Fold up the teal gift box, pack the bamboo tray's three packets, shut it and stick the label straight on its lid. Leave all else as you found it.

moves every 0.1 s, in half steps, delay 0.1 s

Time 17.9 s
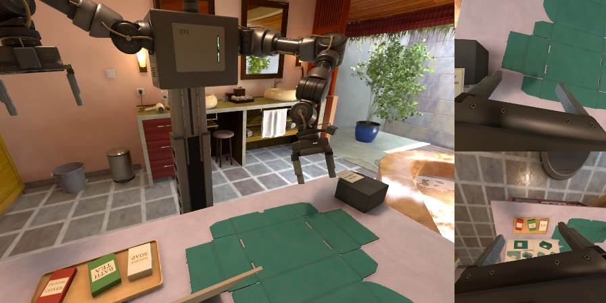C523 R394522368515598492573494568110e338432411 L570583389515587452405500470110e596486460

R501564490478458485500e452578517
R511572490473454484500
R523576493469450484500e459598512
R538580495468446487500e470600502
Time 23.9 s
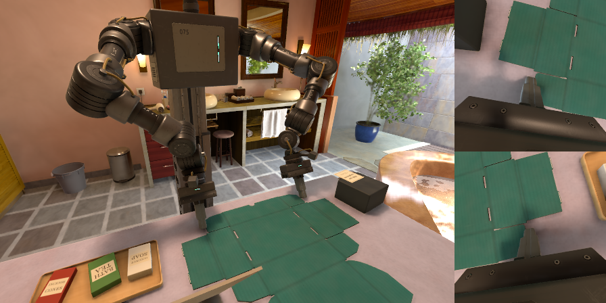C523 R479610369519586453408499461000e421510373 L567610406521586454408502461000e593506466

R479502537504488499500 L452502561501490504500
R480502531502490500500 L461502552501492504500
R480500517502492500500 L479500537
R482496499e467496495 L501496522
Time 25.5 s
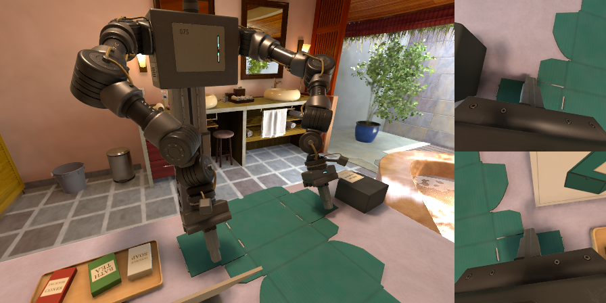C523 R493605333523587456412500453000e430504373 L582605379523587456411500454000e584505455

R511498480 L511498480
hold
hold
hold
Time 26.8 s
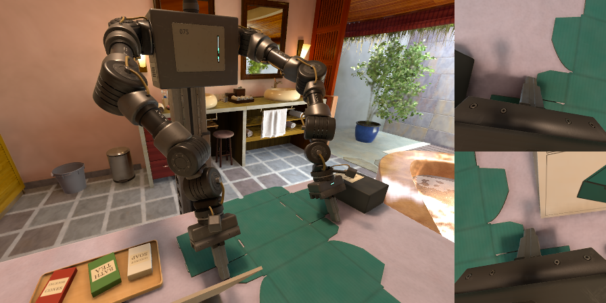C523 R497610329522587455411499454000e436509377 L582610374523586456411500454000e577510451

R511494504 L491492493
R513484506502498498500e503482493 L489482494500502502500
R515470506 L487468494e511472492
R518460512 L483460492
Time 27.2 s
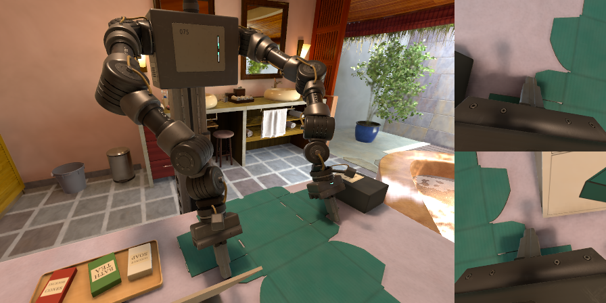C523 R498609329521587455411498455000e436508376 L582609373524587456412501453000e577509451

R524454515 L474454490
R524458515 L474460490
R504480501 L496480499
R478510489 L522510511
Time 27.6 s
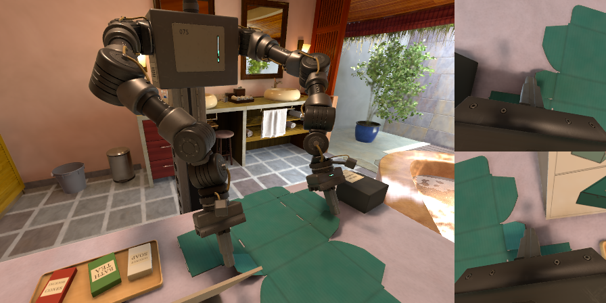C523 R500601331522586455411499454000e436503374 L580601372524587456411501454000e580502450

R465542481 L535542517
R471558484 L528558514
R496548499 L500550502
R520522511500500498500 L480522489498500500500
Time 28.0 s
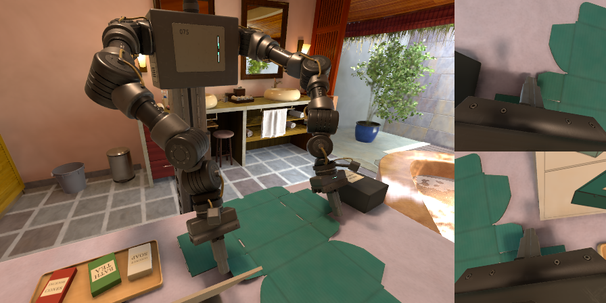C523 R496607328523587456411500454000e434506375 L584607374523587456411500454000e580506452

R533482515503496492500 L471484482495504507500
R530456512508490485500 L473454484492510515500
R541440516511486478500 L462438477489514522500
R554442526513484476500 L447440471487516524500
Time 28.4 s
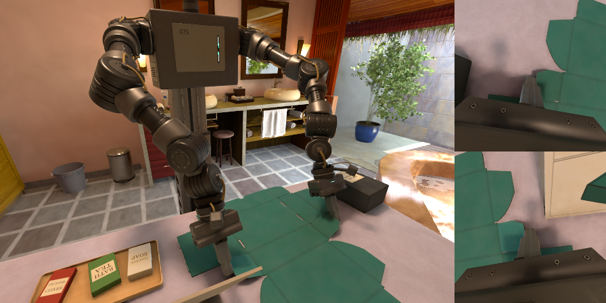C523 R499606330527586458412504452000e433506375 L581606372519587454410496456000e580507452

R561460534514482474500 L439462468486518526500
R561482532514482474500 L439484468486518528500
R555500528511486478500 L446502474489514522500
R548512527508490487500 L452512475494510513500
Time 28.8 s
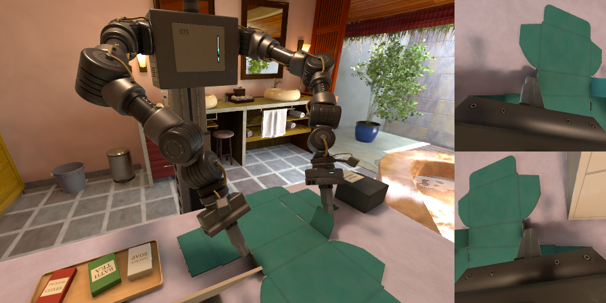C523 R510598335545584469420523444000e429503372 L571598367499584445408477467000e585504455

R542522524 L456520478497506507500
R537526519502498498500 L461526481498502502500
R537530521 L463530481
R537530521 L463530479
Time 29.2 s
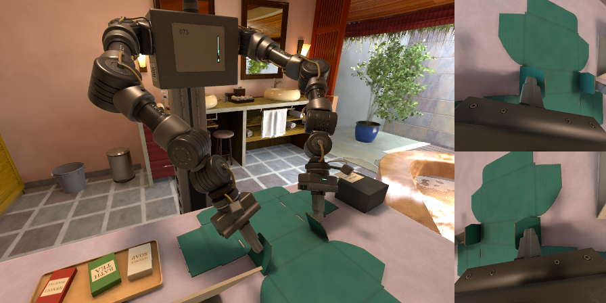C523 R518601340552582474424530442000e434508376 L562601362491582443409471472000e579508452

R535528517 L465530483
R526526514 L474526488
R513518506 L487518494
R500506502 L500504500
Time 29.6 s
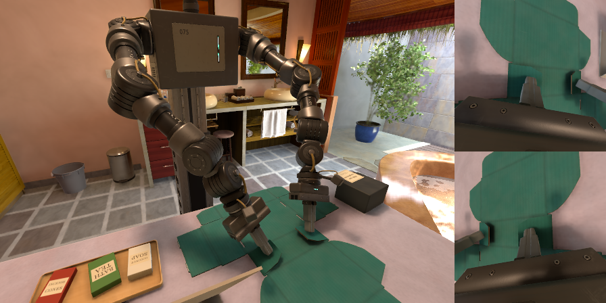C523 R525607343552582474424530442000e442513380 L556607359491581443409471472000e571513449

R491484495 L509480505
R480460489 L520460509
R460442475e447448457 L541442518e563448519
R441440470e433444455 L557442532e571446530
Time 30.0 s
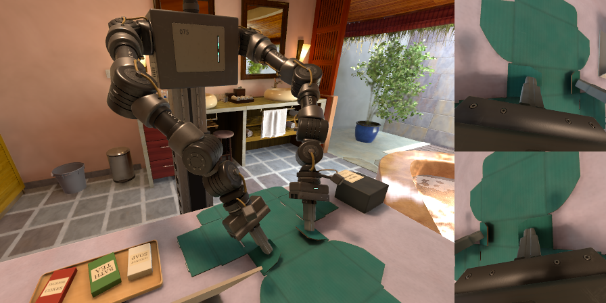C523 R523603342552582474424530442000e437508377 L558603360491581443409471472000e577509451

R419452459e421454459 L581452543e575454542
R407472457500500502500e417468470 L588472552502500500500e568468551
R397498475499504510500e426478478 L579496569507496495500e558476548
R397516501499508518500e437482487 L557516585515492490500
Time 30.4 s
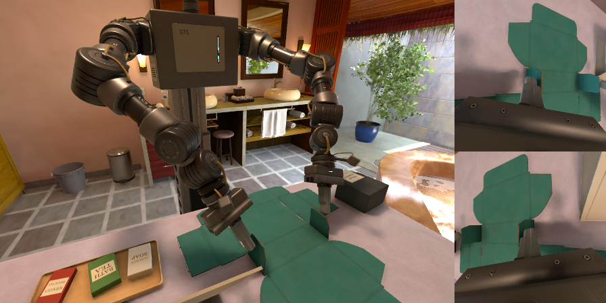C523 R510595336551582474424529442000e425502371 L570595367492582443409471472000e588502457

R398524521499510522500e452484489 L542526595518490485500
R397526525498512525500 L541528599520488483500
R394526523498512527500 L541526601522488483500
R400526523498510527500 L538524596520488485500
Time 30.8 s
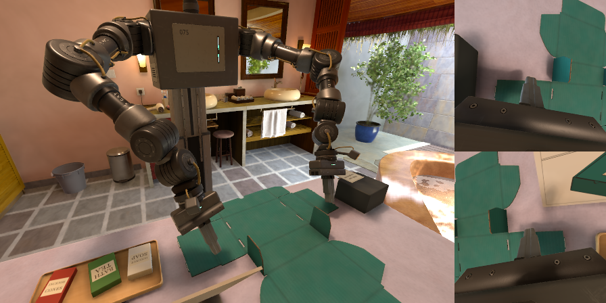C523 R489599337538587470417518447000e414499369 L581599384502587451409482464000e596499465

R408524519499510524500 L535524586518490487500
R424520519501508520500 L529520575517492489500
R441514513500506514500 L522514555513494490500
R459510508499504510500 L516510540509496493500
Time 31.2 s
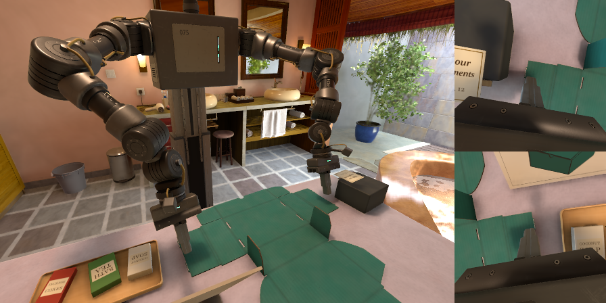C523 R470604342521592467412503453000e408498368 L588604403514592464410497456000e600498471

R479506505 L509506519
R492502503 L503502508
hold
hold
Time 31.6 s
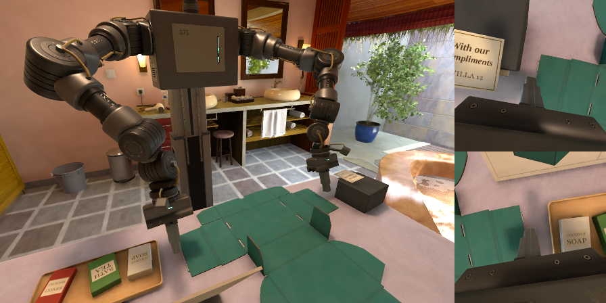C523 R466605343518593467411500454000e407498368 L590605406517593467411500454000e601498471

hold
R502516500 L498518498
R504532499 L498534498
R504536501 L498536498
R504522501 L498520498
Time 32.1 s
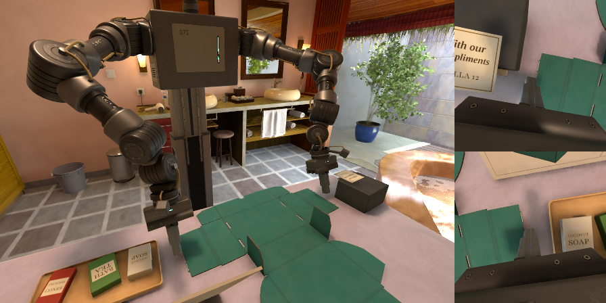C523 R466607343518593467411500454000e408500369 L589608406517593467411500455000e600501471

R509508505 L493508497
R511502506 L487502496
R514502510 L485502492
R513502508 L487500492
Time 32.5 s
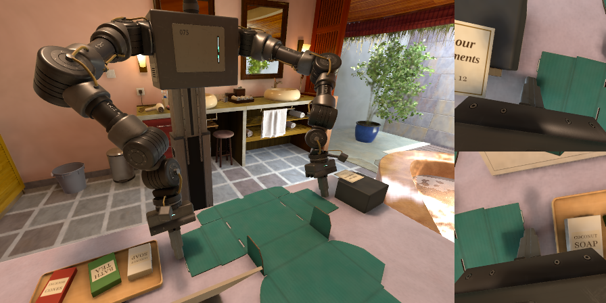C523 R468610343518593467411500454000e409503370 L589610406517593467411500454000e598503470

R513494508 L487492492
R515482508 L487480492
R520464509502500498500 L482462488e505472493
R526448512 L474448488
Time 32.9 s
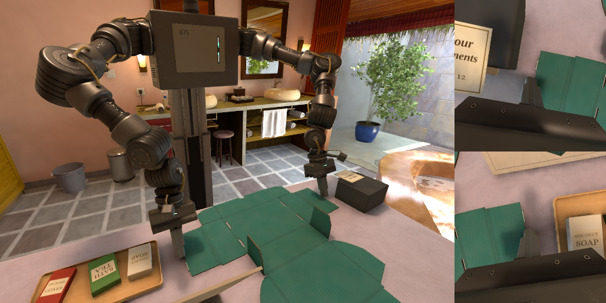C523 R468608343516593466411498454000e410501369 L588608406519593468411502454000e599500469

R535442519 L463442481
R537448521 L463450479
R511476506e497480494 L489478494
R478512487 L524512511
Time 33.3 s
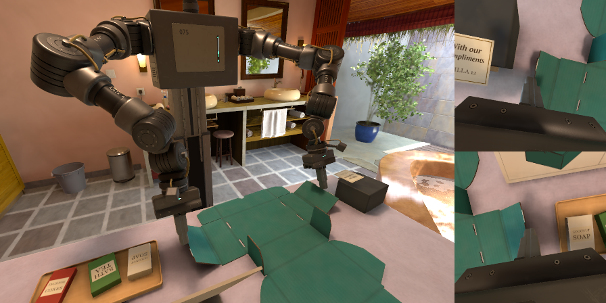C523 R472598346516593466411499455000e411495368 L584598404518593467411502454000e599495467

R458554478 L541554520
R465574481 L535574517
R492562497 L507562505
R518526510500498498500 L482526490
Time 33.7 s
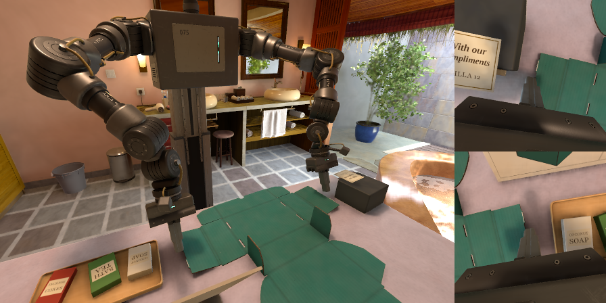C523 R467606343517593467411500454000e408500369 L589606406517593467411500454000e600500471

R531482516503496492500 L471482484495502507500
R529454516508494485500 L469452484492506515500
R546436522513490476500 L454436476487510524500e525462521
R559438530514486472500 L441438470486514528500e521468517
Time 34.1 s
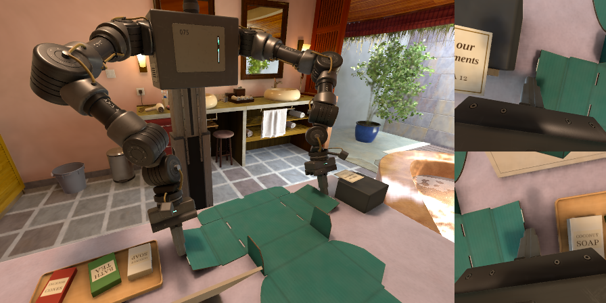C523 R470606344521593469412504453000e407500369 L587606405514593465411496455000e600500471

R568458535516484469500 L432460465484516531500e512488514
R568484535516484471500 L432484463484516531500
R563500529513488478500 L441502466487512524500
R555512528508492485500 L447512471492508515500
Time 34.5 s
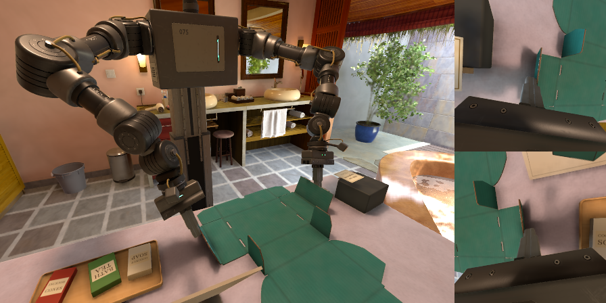C523 R482598350542589481420526446000e403498369 L574597398491589455410473466000e603498474

R546522526 L452522477
R540528523 L456526478
R540532523e544522508 L458530478
R540532523 L458530478
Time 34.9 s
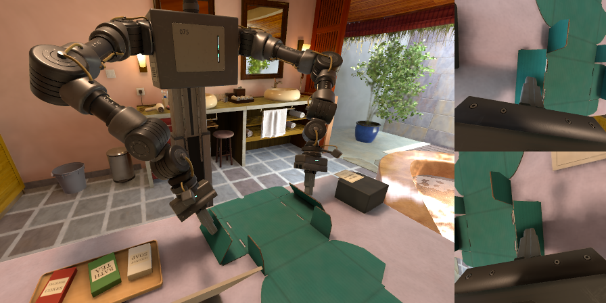C523 R490601354546587484423531445000e407502370 L567601394486587453410469468000e599502471

R535526519 L465526481
R524518513 L476518489
L491510495
R502500500 L500502500
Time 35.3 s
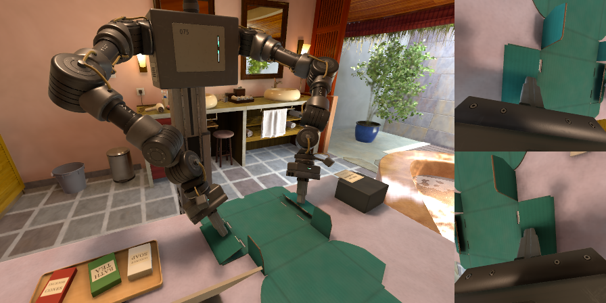C523 R496606358546587484422531445000e415506371 L560606391486587453410469468000e594506466

R493484495 L507486505
R482468488 L518468510500500502500
R460452477 L539450521
R439444468 L563442531
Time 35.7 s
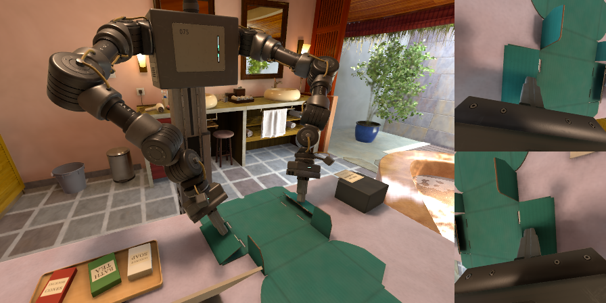C523 R495602357546587484423531445000e411502370 L562602392486587453411468468000e598503469

R417452457 L583454544e553450559
R407470459502500502500 L589472554
R419490498504504512500 L548490564511496494500
R446500544503506522500e493476495 L494500570521494489500
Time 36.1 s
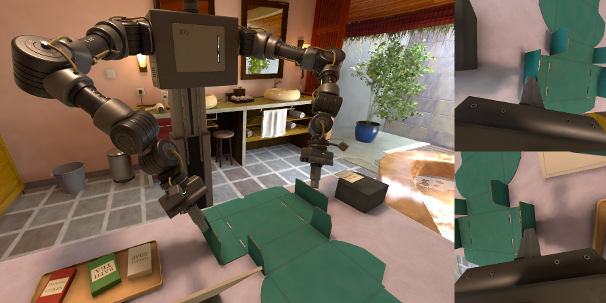C523 R481595350546587484422531445000e399497368 L575595399486587453411468468000e605496477

R465504578504508530500 L458502573528492486500
R468508584503508534500 L450508576530492484500
R473512579503508534500 L451512566528492484500
R482522571503506532500 L451522554526494484500
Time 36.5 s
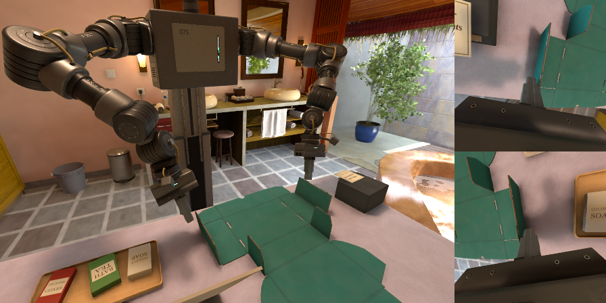C523 R471595363527595485415517450000e403493367 L570595415497595469410484459000e604493475

R497536551502506526500 L458536530522494487500e454516434
R513548534501504520500 L463546509519496489500
R517544520500502514500 L475542498513498490500
R514530514499502510500 L483530496507498493500
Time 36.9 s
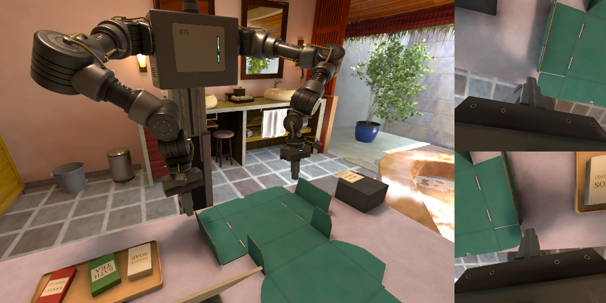C523 R471601372513598485412504453000e414496368 L563601420505598481411496455000e598496466

R507516509 L490516499
hold
hold
hold
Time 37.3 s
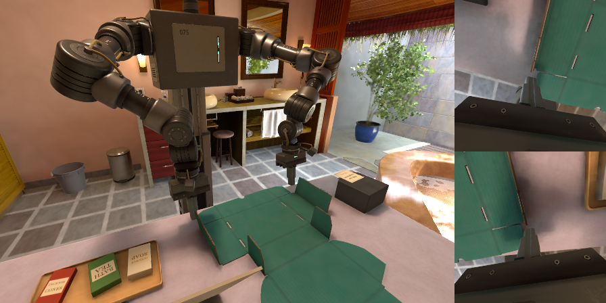C523 R472605374508598485411500454000e420500369 L561605420508598484411500454000e593499462

hold
hold
R502516502 L502518500
R505532503 L504534499
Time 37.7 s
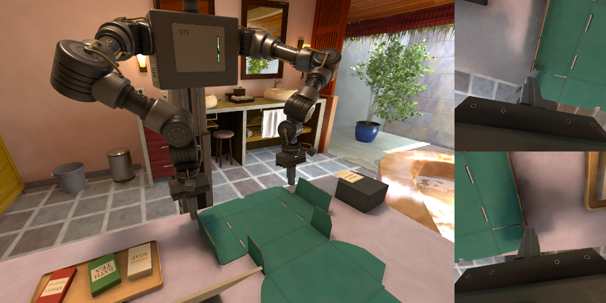C523 R473605374508598485411500454000e420500369 L561605419508598484411500454000e593499462

R507534505 L502536500
R507522503 L497522496
R508508503 L493508495
R509504507 L489502496
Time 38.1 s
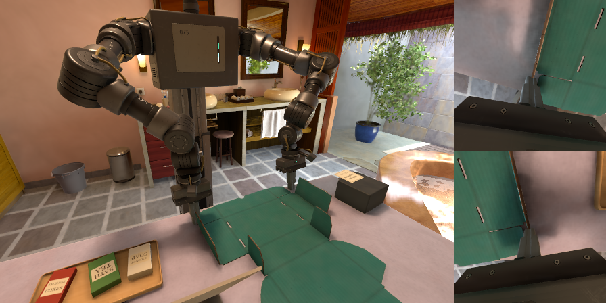C523 R474611374508598485411500454000e422503371 L561611419508598485411500454000e592503461

R513502508e516496502 L485502494
R515500508 L485500494
R513494506 L489492494
R513484506 L489482494
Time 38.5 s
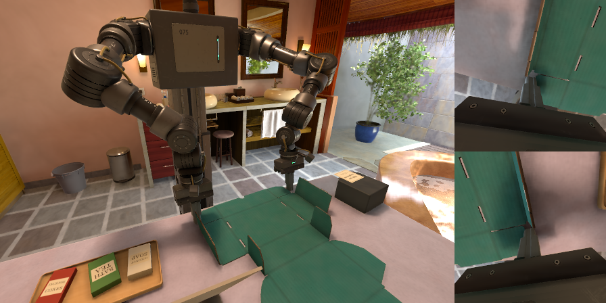C523 R475611375507598484411499454000e424503371 L560611419509598485411501454000e590503460

R515470508 L487468492
R518458510 L481460493
R524454515 L476454487
R524458515 L474458488
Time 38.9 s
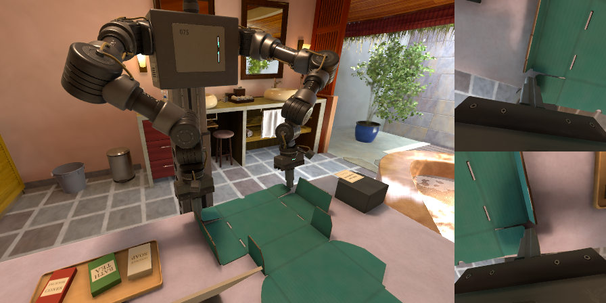C523 R476606375507598484411498454000e424500370 L559606418510598485411502454000e591500459

R505480503 L495480497
R480510489 L522510511
R467542483 L535542517e516518526
R474556486 L526558514
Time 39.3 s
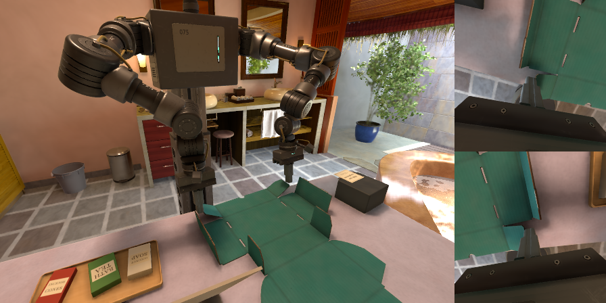C523 R475603375508598484411500454000e422499369 L560603418508598485411500454000e593498461

R496548501 L502548502
R518522512500500498500 L480524491500502502500
R531486518505498491500 L469484484495502509500
R529458518508496483500 L470458488490504518500
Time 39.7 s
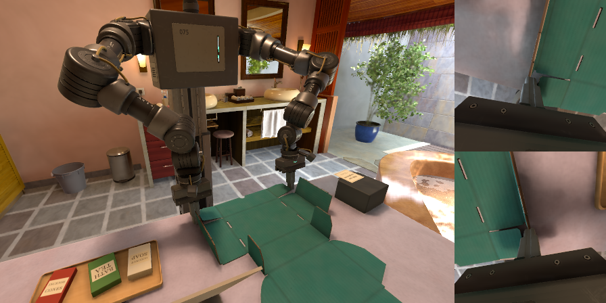C523 R475610375508598485411500454000e422503371 L559610418507599485411500454000e591502461

R540442523513496476500 L459440482487504524500
R553442531514494472500 L446442476486506528500
R561460534518494469500 L439460468484508531500
R563480527518492469500e476506499 L442480466484508531500
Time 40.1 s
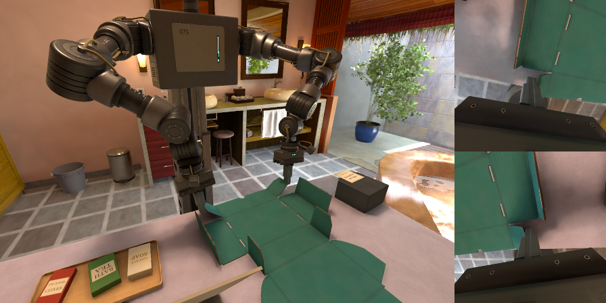C523 R481601378521597491413515453000e417499369 L553601416495597478411485457000e596498465

R556498522513494476500 L449498467487504524500
R548512521508496485500 L452512473492502515500
R542522524 L456522478
R539526521501500496500 L461526481
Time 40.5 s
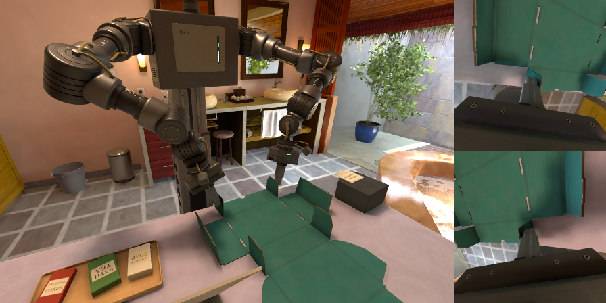C523 R492600383536593501419532451000e415502370 L543600410479593471413468462000e597502467

R537528521 L463528481498500502500e470520474
R539528519 L463530481
R535528517 L467528483
R526526514 L474526488
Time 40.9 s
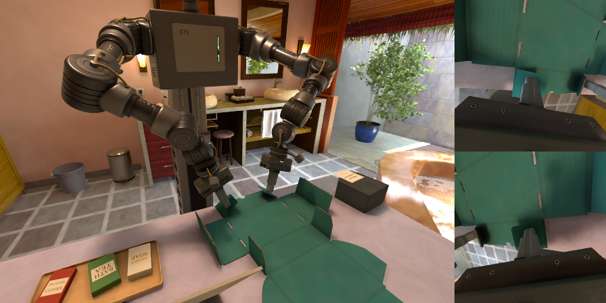C523 R499605387538593501419534452000e422507372 L536605406477592470414466462000e591506462

R511518508 L487518492
R500506502 L498506500
R489482496 L509482505
R478462489 L520462511
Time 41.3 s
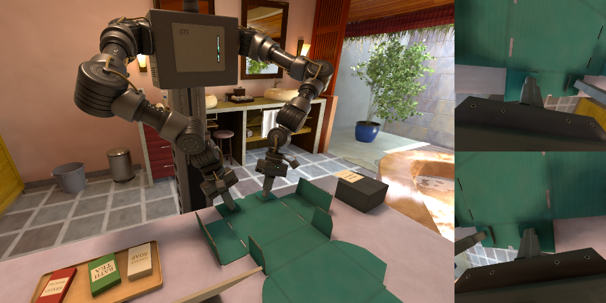C523 R502608389538592501419534452000e425510374 L533608404477592470414466462000e587509460

R460444477 L541444518
R441442470 L559442530
R421452459e420450477 L579452541
R412472462 L585466544502500498540
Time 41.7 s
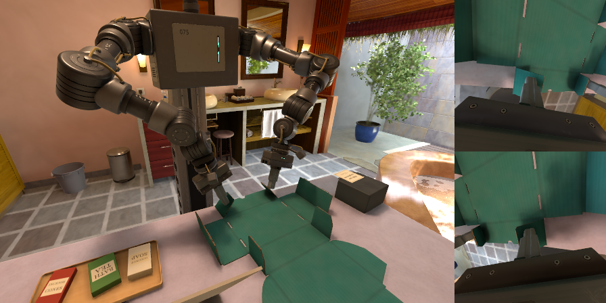C523 R495599385538592501419534452000e417503370 L539599408477592469414466462000e595502465

R427494500497500505500 L565464515509500493540
R448510548493502509500 L535452477518498483540
R469520577490502512500 L513460439521496481540
R479522578490504512500 L509480422521496479540
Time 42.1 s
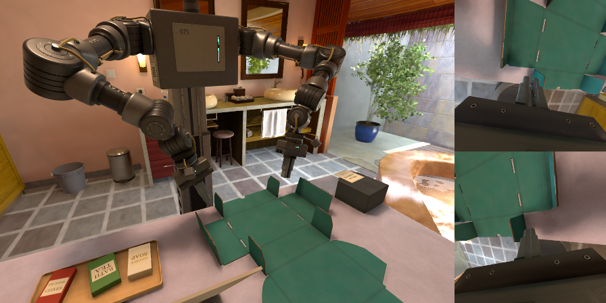C523 R482596385536593499418531451000e405499369 L552592411481595474413472460015e600494469

R509526563488504514500 L511496411521498481540
R535530549490504516500e608524517 L511500409519498481540
R536522527494502511500 L512502417516498484540
R518510510 L510502432514498486538
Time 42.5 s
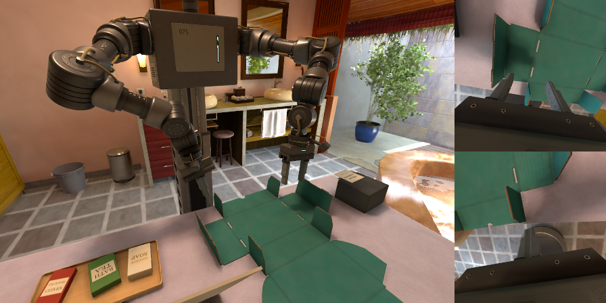C523 R482601397528596491415520452000e418505371 L554589395494599487411489456072e585489450

R502502500498500502500 L507502449510498488500
L501498464507498493500
L501500482503500495500
hold
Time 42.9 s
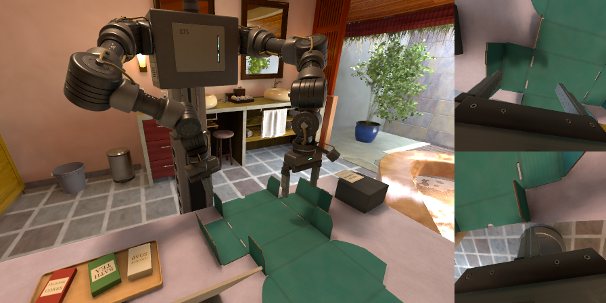C523 R484603398525596490414517451000e423505372 L555589384502600495411500454110e568490438

hold
hold
hold
hold
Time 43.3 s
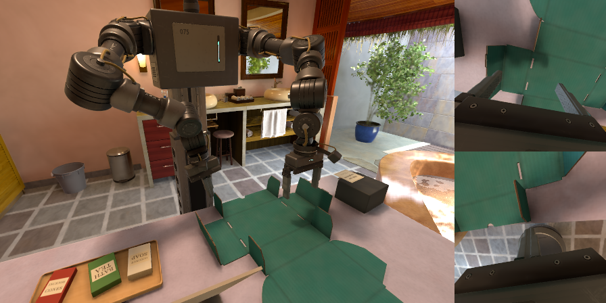C523 R484603399525596490414517451000e423505372 L556590384502600495411500455110e568490438

L498498500
R498500500 L498498500
hold
hold
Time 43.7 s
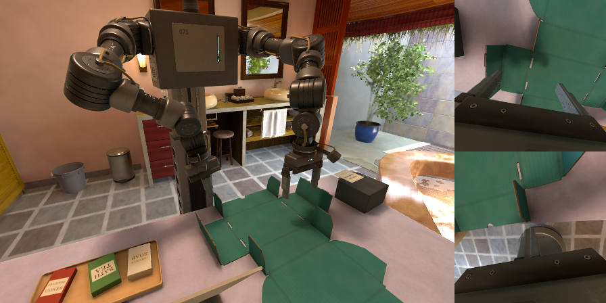C523 R484603398525596490414517451000e423505372 L556589384502600495411500454110e568490438

hold
L500534500
L502570500
L502594502
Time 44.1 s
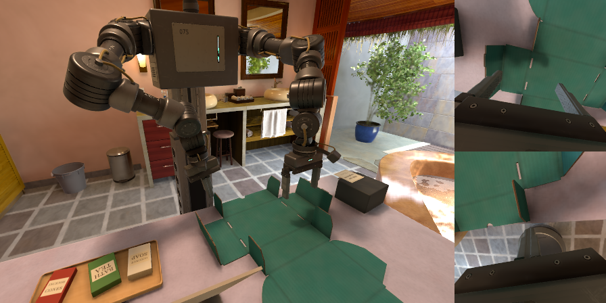C523 R484603399525596490414517451000e423505372 L555591383502600495411500455110e567491438

L502590500
L502570500
R500500500 L500546500
R507500491 L500532500
